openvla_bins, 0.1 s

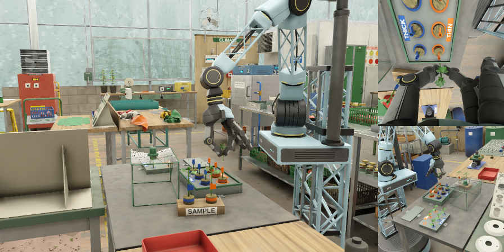R 127 93 1243, 15 99 0, 95 -15 28, 0, tips 0 -13 176, 30 105 172, 0 9 178, -30 100 174. Base. Camera 451, -1 -99 -16

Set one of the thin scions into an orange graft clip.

128 132 128 128 128 128 0 128 128 128 128 128 128 128 128 128 128 128 128 128 128 128
